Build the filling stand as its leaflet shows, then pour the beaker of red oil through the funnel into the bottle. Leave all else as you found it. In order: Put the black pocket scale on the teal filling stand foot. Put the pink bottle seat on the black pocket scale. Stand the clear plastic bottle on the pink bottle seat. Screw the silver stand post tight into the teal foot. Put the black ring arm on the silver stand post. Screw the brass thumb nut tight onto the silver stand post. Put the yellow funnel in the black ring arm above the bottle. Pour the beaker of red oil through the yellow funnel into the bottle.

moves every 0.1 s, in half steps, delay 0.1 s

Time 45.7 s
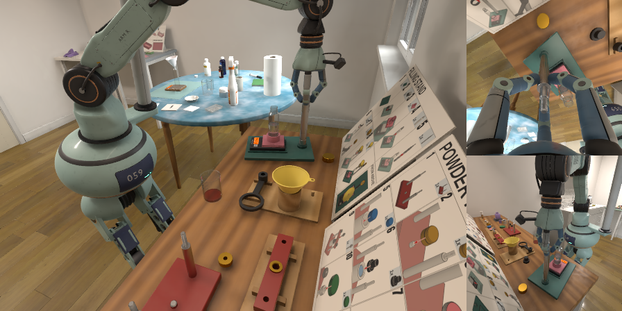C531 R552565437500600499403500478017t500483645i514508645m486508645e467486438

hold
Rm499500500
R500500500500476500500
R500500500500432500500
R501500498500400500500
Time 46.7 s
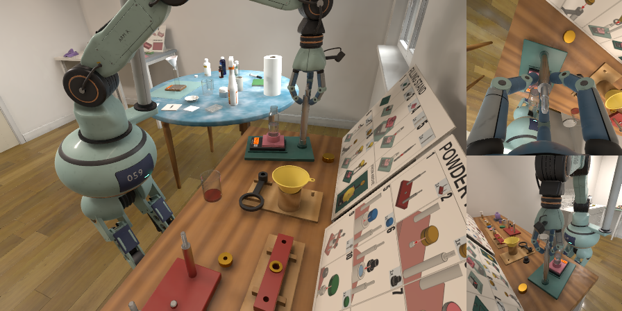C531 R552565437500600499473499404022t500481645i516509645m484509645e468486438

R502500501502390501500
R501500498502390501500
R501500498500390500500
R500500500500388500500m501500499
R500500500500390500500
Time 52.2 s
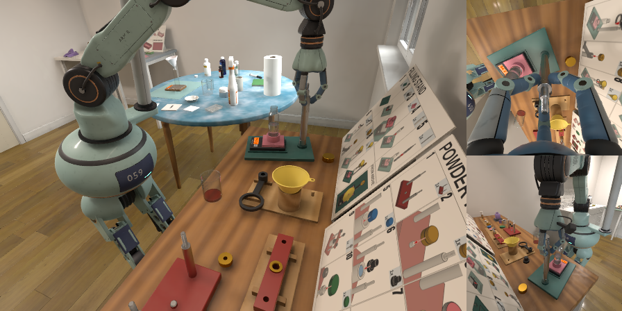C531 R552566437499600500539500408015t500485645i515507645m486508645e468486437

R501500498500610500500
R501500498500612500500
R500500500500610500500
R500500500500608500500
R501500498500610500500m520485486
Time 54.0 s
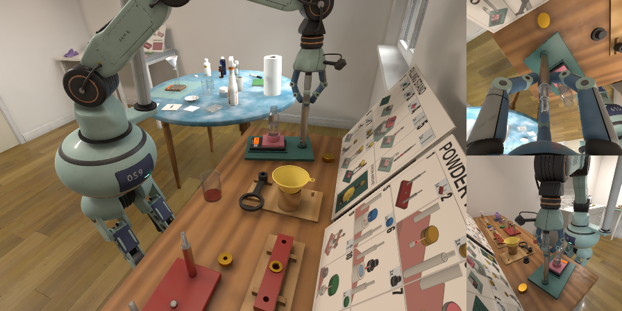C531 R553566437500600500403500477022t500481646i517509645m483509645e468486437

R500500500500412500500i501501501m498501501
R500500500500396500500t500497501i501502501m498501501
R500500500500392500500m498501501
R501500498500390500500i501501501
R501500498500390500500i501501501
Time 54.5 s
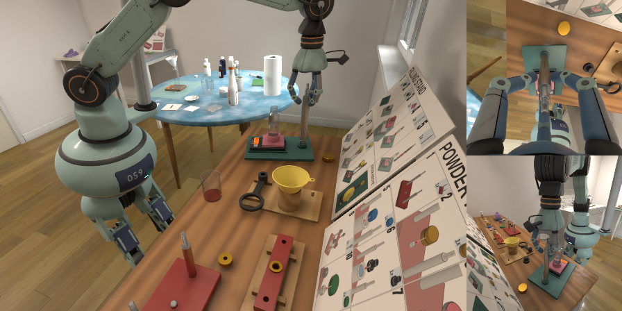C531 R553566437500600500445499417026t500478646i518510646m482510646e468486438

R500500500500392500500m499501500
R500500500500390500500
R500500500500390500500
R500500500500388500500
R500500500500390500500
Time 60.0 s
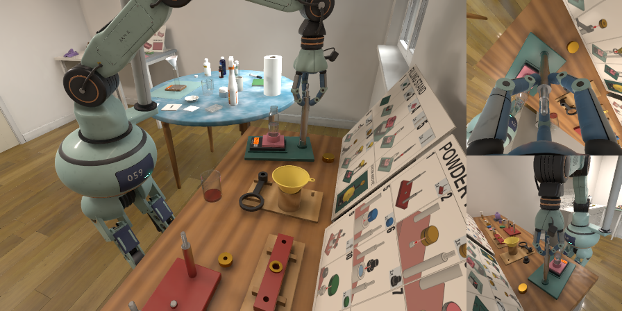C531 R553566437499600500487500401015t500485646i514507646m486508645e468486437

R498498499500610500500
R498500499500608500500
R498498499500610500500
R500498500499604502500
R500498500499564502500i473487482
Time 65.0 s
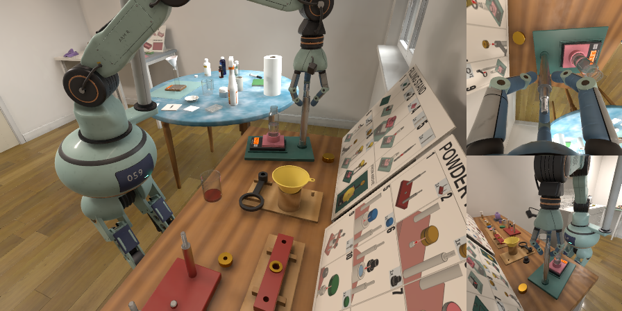C531 R553566437500600499418500558028t500478646i519511646m481511646e468486437

R500500500500460500500
R500500500
hold
hold
hold
hold
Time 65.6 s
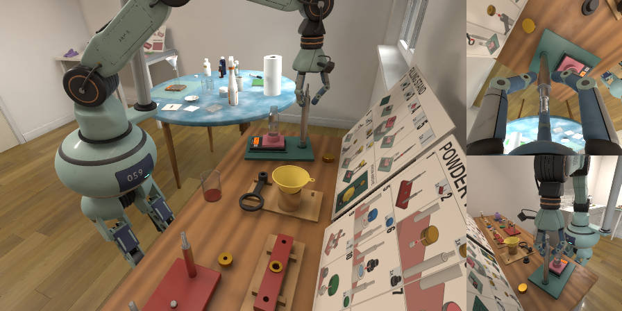C531 R553566437500600499403500522028t500478646i519511646m481511646e468486437

R500502500
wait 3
Rt500505500i496498500m504497500
hold
Rt500505500i496498500
Rt500504500i496498500m504498500
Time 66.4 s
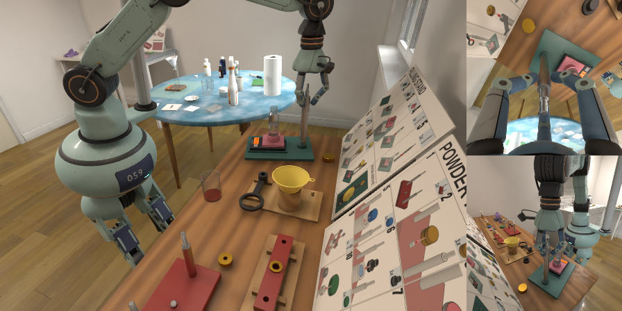C531 R553566437500600499403500523022t500482647i517510647m483510647e468486437

Rt500503499i496498498m504497498
Rt500508496i489494494m512493494
Rt500514492i483490489m518489488
Rm518490489
R500498500500524500500i483491490m518490489
R500498500500568500500
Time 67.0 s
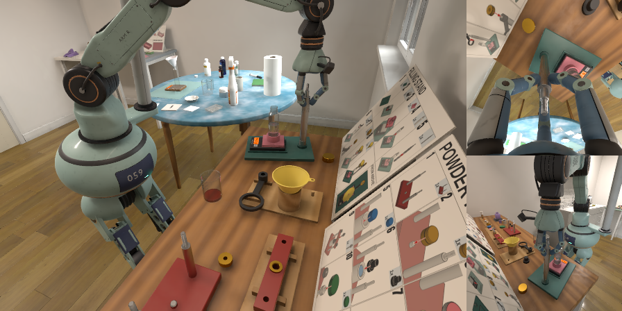C531 R553566437500600499403500523016t500484646i514508646m486508646e468486437

R500498500500600500500
R498498499500610500500t500514493i482490489m518489489
R498498499500610500500t500516491i479489487m521487486
R500498500500612500500t500518490i477488485m523486484
R500498500500612500500t500519489i476487484m524485483
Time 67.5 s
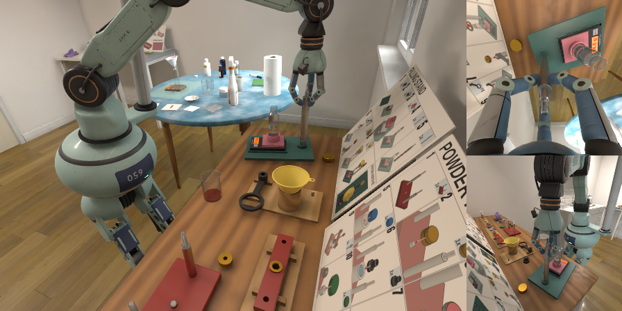C531 R552566437500600499452500588016t500485646i514508646m486509646e468486437

R500498500500612500500
R500498500500610500500
R500498500500610500500
R500498500500610500500
R500498500500612500500
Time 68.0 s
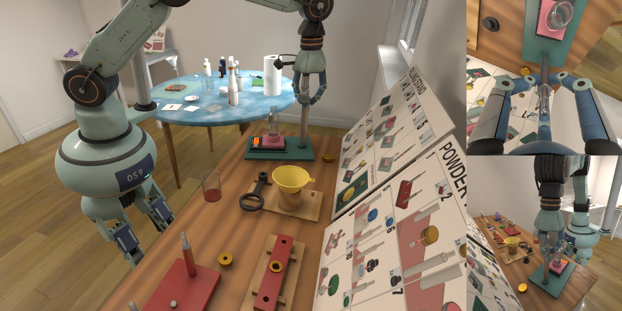C531 R552566437500600499552501586016t500485645i514508645m486508646e468486437

R500498500500610500500
R500498500500612500500
R500498500500610500500
R501498498500612500500
R501498498500608500500
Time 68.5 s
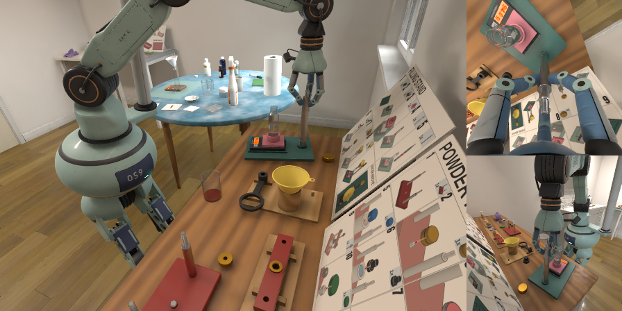C531 R552566437500600499600500497016t500485645i514507645m486508646e468486438

R501498498500610500500
R501498498500610500500
R501498498500612500500
R501498498500612500500
R501498498498610499500
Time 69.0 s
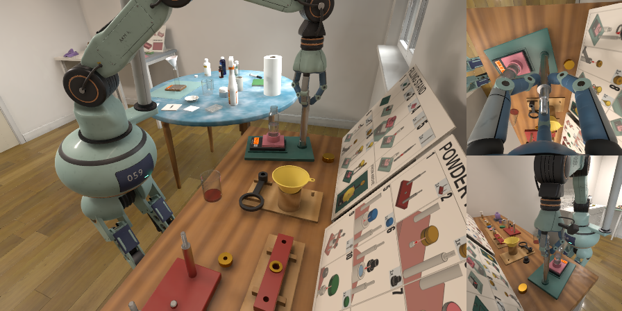C531 R553566437499600500548500412015t500485646i514507645m486508646e468486437

R501498498498608499500
R500498500501612498500i476489484
R499498497501610498500
R499498497500610500500
R500498500500608500500
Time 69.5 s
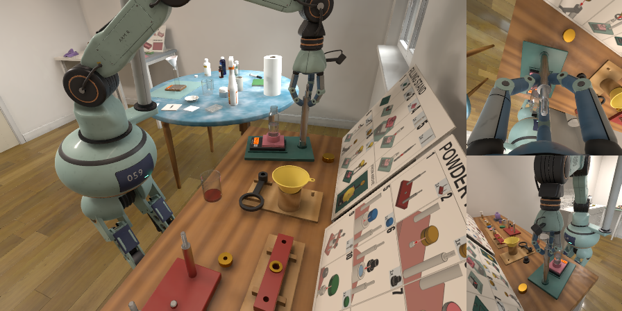C531 R553567437500600500448500414015t500485646i513508645m486508646e468486437

R500498500500612500500
R498498499500588500500
R500498500500542500500
Rt500516491i479490487m522488486
Rt500512494i484492491m518490490
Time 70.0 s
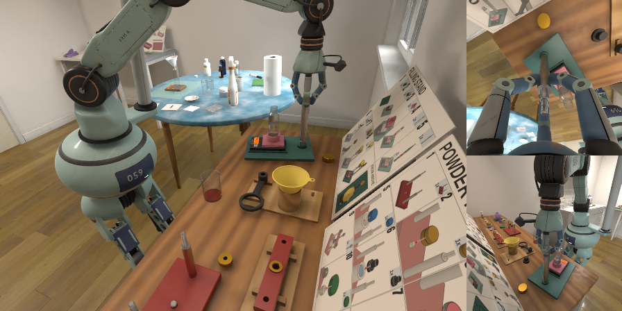C531 R553567437500600500403500477015t500485645i513508645m486508646e468486437

hold
Rm518490489
hold
hold
R500498500
hold
hold
Rt500507497i491496496m510495495
Rt500499500i499500500m501500500
Rt500498500i502501500m498501500
Rt500496500i503502500m497502500
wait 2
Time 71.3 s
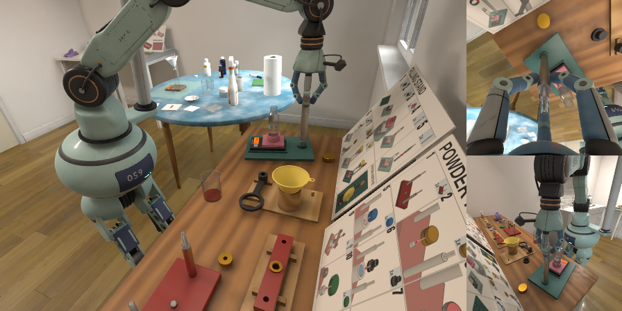C531 R553566437500600500403500477022t500481646i516510646m483510646e468486437

Rt500498500i502501500m499501500
Rm499501500
R500500500500476500500t500498500i502501500
R500500500500436500500
R500500500500408500500
R500500500500396500500
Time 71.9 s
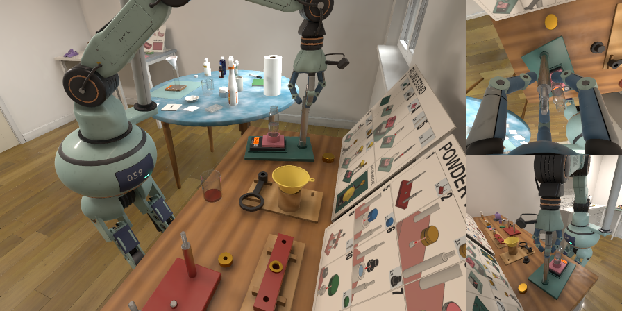C531 R553566437500600500414500448028t500478646i519511646m481511646e468486437

R500500500500396500500
R498500499500398500500
R498500499500398500500
R500500500500398500500
R500500500500396500500
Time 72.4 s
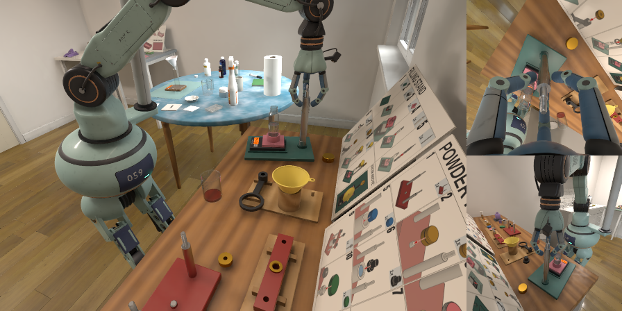C531 R552566437500600500496500400028t500478646i519511646m481511646e468486437

R500500500500398500500
R500500500500400500500
R500500500500396500500
R500500500500398500500
R500500500500398500500
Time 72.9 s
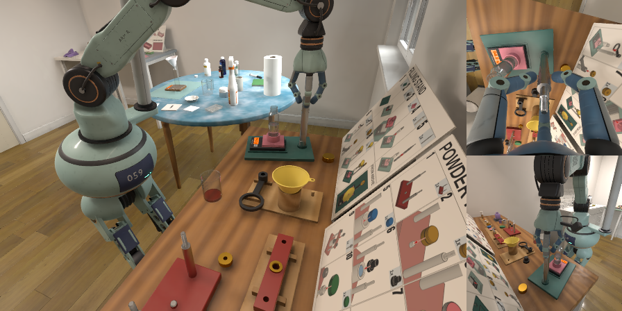C531 R552566437500600500580500440028t500478646i519511646m481511646e468486437

R500500500500398500500
R500500500500396500500
R500500500500398500500
R500500500500398500500
R500500500500396500500
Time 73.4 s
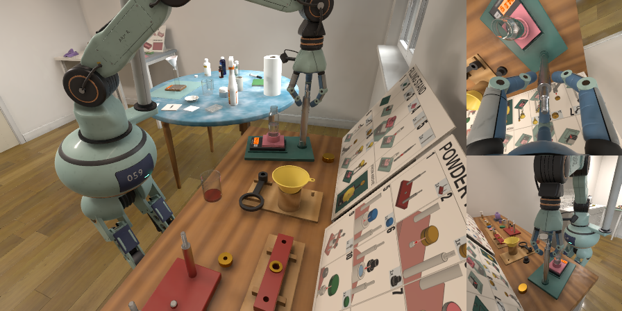C531 R552566437500600500594500533028t500478646i519511646m481511646e468486437

R500500500500398500500
R500500500500422500500
R500500500500462500500
hold
hold
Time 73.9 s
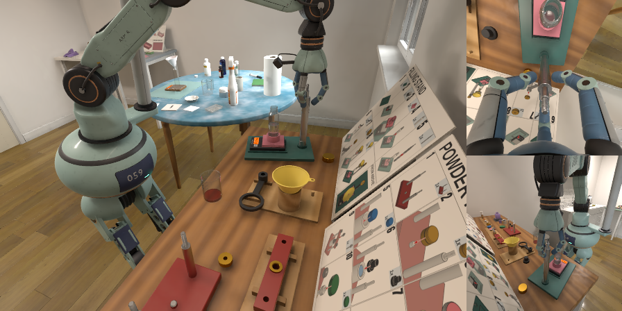C531 R552566437500600500555500584028t500478646i519511646m481511646e468486437

R500500500498500499500
hold
R500498500500500500500t500504500i497498500m504498500
hold
R500500500i497498500m504497500
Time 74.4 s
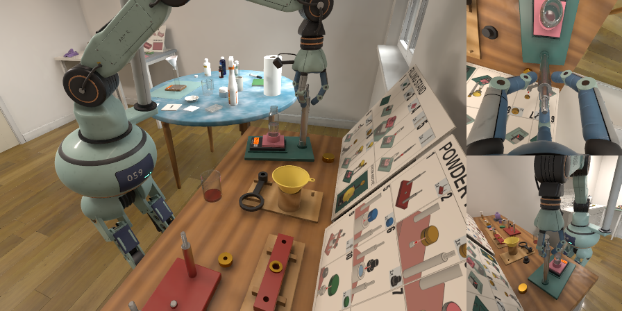C531 R552566437500600500555500584025t500480646i518511646m482510647e468486437

Rt500504500i496498500m504497500
Ri496498500m504498500
Rt500504501i501500500m500500499
R500500500500524500500t500506497i491495495m510494494
R500502500500568500500t500513492i481489488m520489487
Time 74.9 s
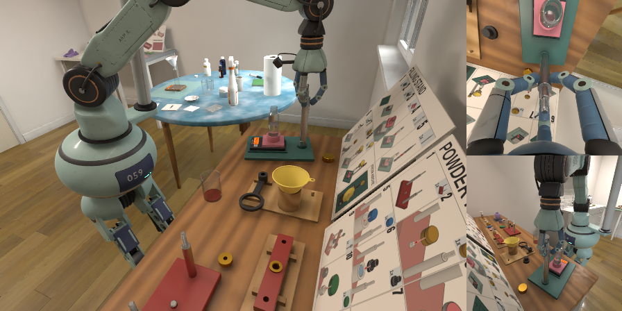C531 R552566437500600500557500582019t500483647i516509647m485509647e468486437

R500502500500596500500t500519488i474485482m526484482
R499500502500606500500i475486483
R499498502500606500500m524485484
R499498502500608500500i475487484
R499498502500606500500
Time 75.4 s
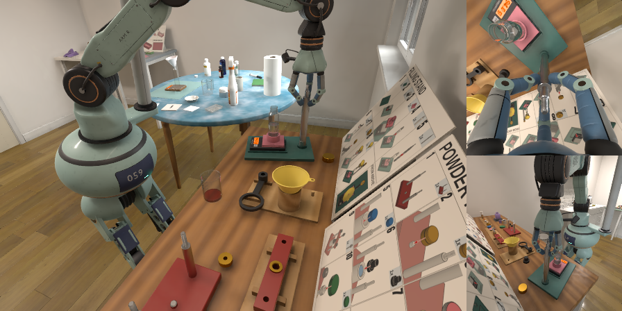C531 R552566437500600499600500505015t500484645i515508645m487508646e468486437

R499500502500606500500
R499500502500592500500
R499498502501568498500
R500498500501548498500
R500498500500542500500
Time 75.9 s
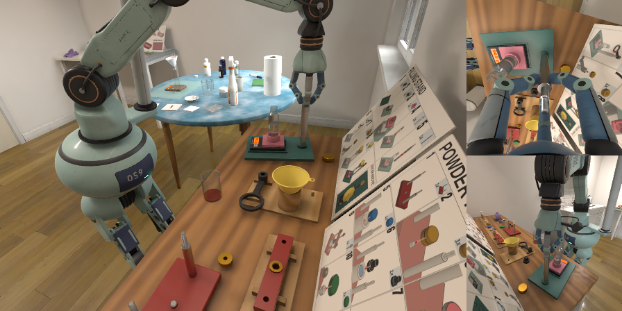C531 R552566437500600499572500431015t500484645i515508646m487508646e468486438

R499498502500542500500
R501500503500542500500
R502498501500542500500
R500498500500542500500
R499500502500542500500
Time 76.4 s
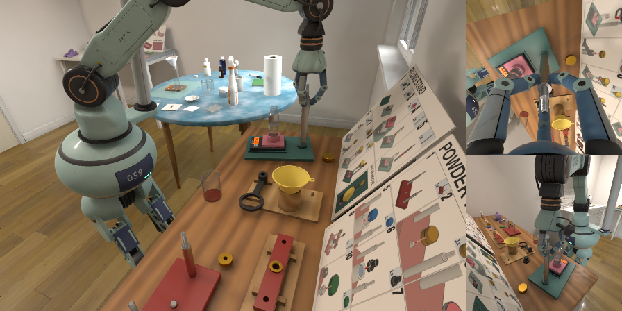C531 R552566437500600499540499408015t500484645i514508646m487508646e468486438

R499498502500542500500
R502498501501542498500
R502498501501542498500
R502498501500534500500i473489483m521483483
R502500501500524500500
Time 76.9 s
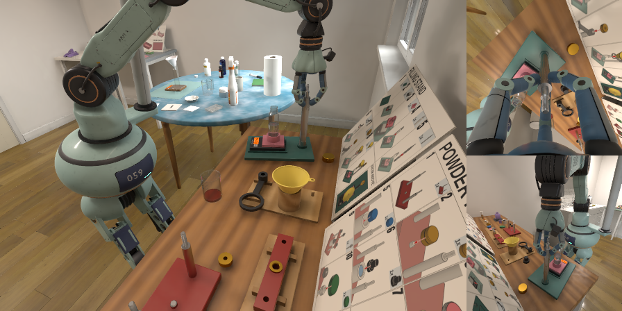C531 R552566437500600499502499400016t500484645i516505646m489510646e467486438

R502498501500516500500i472492483m519481484
R502498501500514500500
R500500500500496500500
Ri471493483m519480485
hold
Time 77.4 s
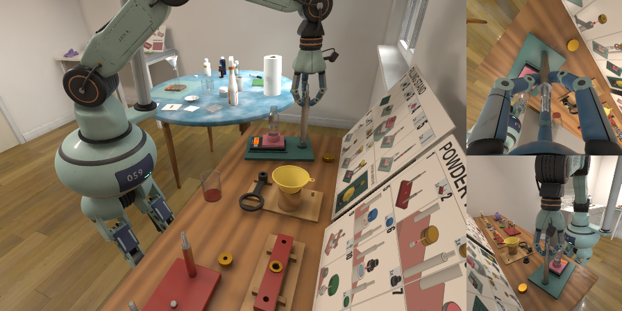C531 R552566437500600499494499400015t500484645i516506646m489510645e468486438

hold
Ri471493483m519479484
R500500500500506500500
R500500500500520500500
R500500500500534500500
R500500500500538500500t501519490i470494483m518478484
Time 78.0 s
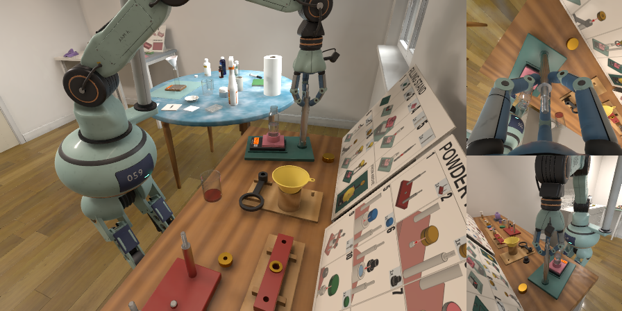C531 R552566437500600499485499401015t500484645i516506646m489509646e468486438

R500500500500532500500
R500500500500518500500
Rt501519489i469495482
Rt501519489i469496482m517477483
hold
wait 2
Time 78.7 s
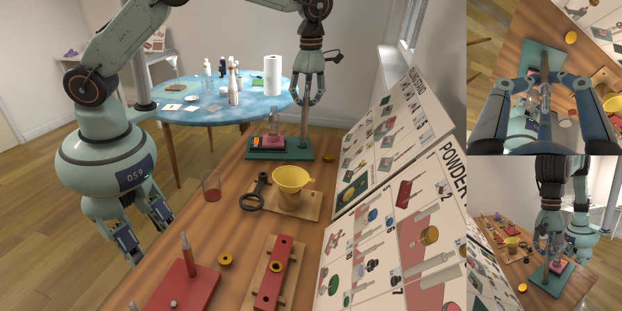C531 R552566437500600499468499405015t500485645i516506646m489509646e468486438

R500502500t501519489i469497482m516476484
Rt501519489i468497482
Rt501519489
Rt501519489i468498482
Rt501519489m516475483
Rt501516491i473494484m514478486
Rt500507497i488498495m507492496
Rt500499500i500501500m500501500
Rt500498500i502502500m498501500
Rt500496500i503503500m496502500
Rt500491500i506506500m490503500
Rt500491500i506507500m489503500
Rt500495501i503504501m493502501
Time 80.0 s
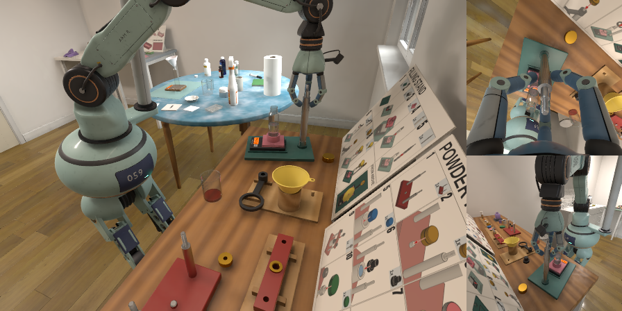C531 R552567437500600499467499406029t500477646i521510646m482512646e468486438

hold
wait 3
R500498500
R500476500
R500450500
R500438500
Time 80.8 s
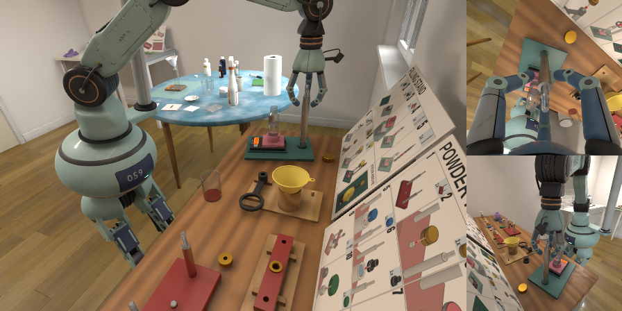C531 R552565437500600499467499406037t500474647i523513647m477514647e467485438

R500436500
R498436496500492500500
R493438491500480500500
R479462476500462500500
R466492456500446500500
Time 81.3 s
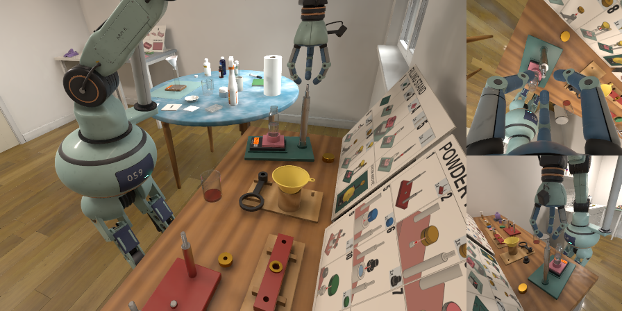C531 R551547436500600499474499404037t500474647i523513647m477514647e465482438

R456514445500438500500
R456526445499436502500
R458534449499436502500
R460538450500434500500
R459540452500434500500
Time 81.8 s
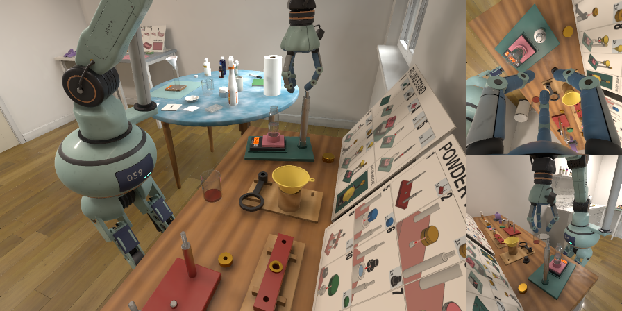C531 R541551423500600499530499404037t500474647i523513647m477514647e456474432

R461542453500436500500
R462544454499436502500
R462546454499434502500
R464546455500436500500
R464548455500436500500
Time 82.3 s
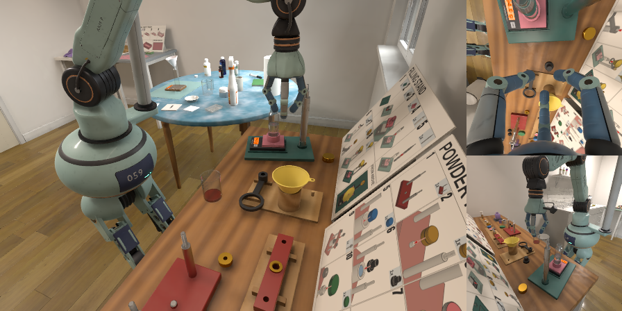C531 R530563410500600500580500440037t500474647i523513647m477514647e450470427

R465550458500436500500
R466550459499436502500
R468552460497434501500
R469556463498434499500
R473556467500440500500
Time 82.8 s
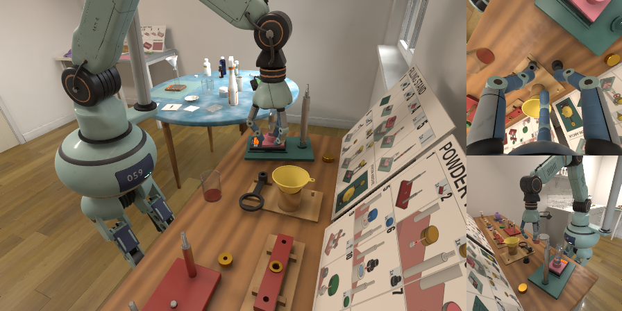C531 R520577398500600500600500497037t500474647i523513647m477514647e449471421

R477554472499446502500
R485546482499454502500
R492536490500466500500
R497520498500480500500
R498506499
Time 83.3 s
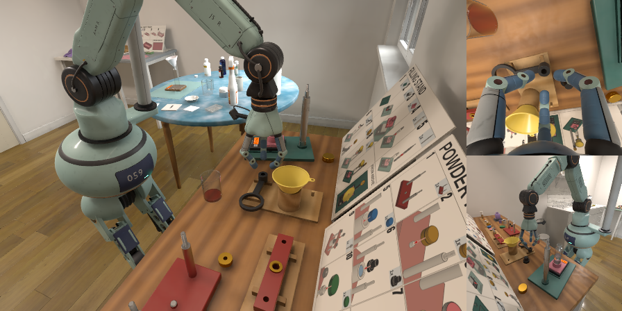C531 R515590392499600500591501542037t500474647i523513647m477514647e452474417

hold
R500500500
R500502500
R499518502
R499538502
R501544503499500497500
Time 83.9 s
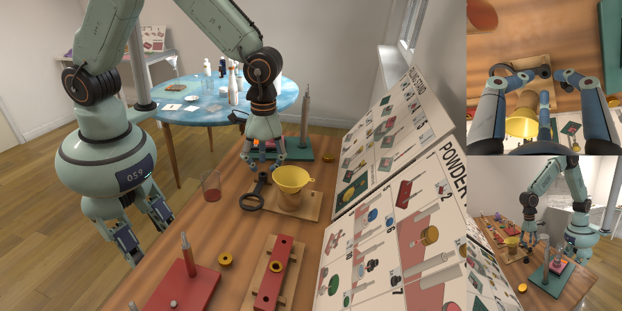C531 R515592392499600500589501545037t500474647i523513647m477514647e453475417

R502540501
R500526500500500500500
hold
hold
hold
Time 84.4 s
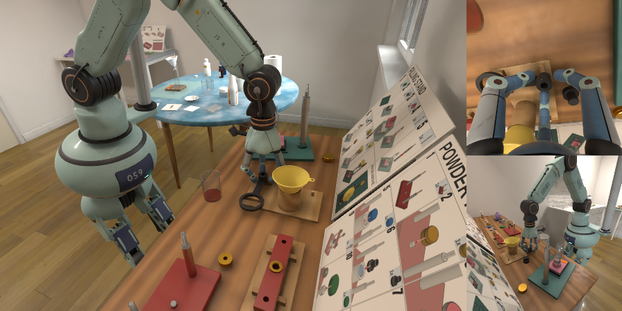C531 R515601392500600500589500545037t500474647i523513647m477514647e456479415

Rt500505500i495498500m508495500
Rm509494500
Rt500505500i495498500m505497500
Rt500505500i495497500m504497500
Rt500505500i495497500
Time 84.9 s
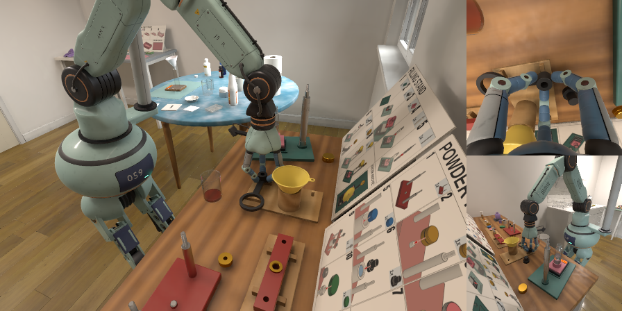C531 R515601392500600500589500545025t500479647i518511647m484510647e456479415

Rt500506497i492495496m509495495
Rt500513493i483490490m518489489
R500502500t500516491i479488486m522487485
R500494500t500517491i479488486m522487486
R500474500t500514493i482490489m519489488
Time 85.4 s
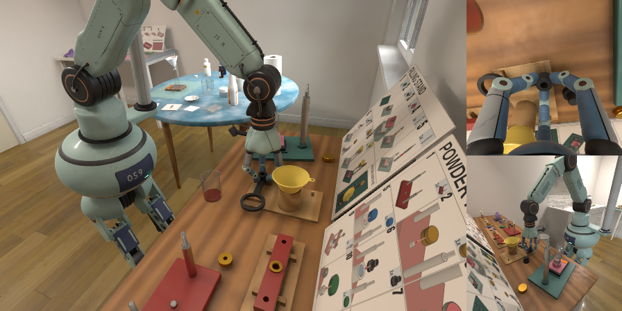C531 R515601392500600500589500545019t500481646i516509646m486508646e456479415

R505454508500506500500i483491490m518490489
R521436524500524500500
R535426539500538500500
R540424550500544500500t500515492i480489488m520488487
R546426556500546500500t500517491i478488486m523487485
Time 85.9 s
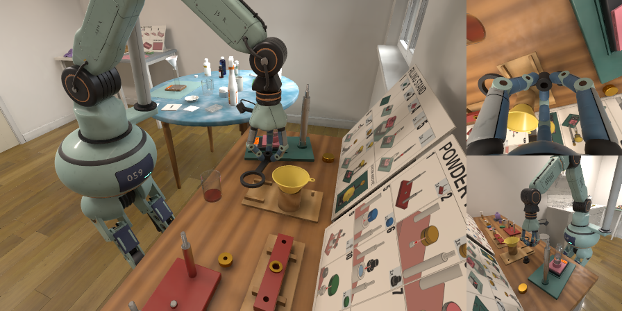C531 R520585398500600499596500526019t500482646i516509646m486508646e452474420

R546428556502546501500t500519490i476487484m525485483
R549430555503546499500
R548430557501546498500
R548432557500546500500
R549432558502548501500
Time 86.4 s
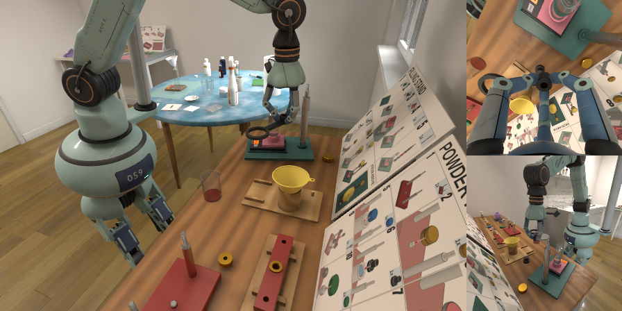C531 R533566414500600499598500483019t500482646i516509646m486508646e453472427

R549432558500548500500
R549432558500546500500
R548436557501544498500
R545444553501542498500
R539454547500536500500
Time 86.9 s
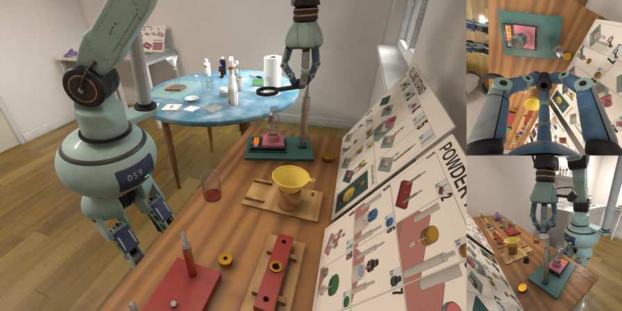C531 R546547429500600499582499442019t500482646i516509646m486508646e459477434

R531466537500528500500
R522480525500520500500
R512492512t500518491i478488486m523486484
Rt500513494i483491491m518489490
hold
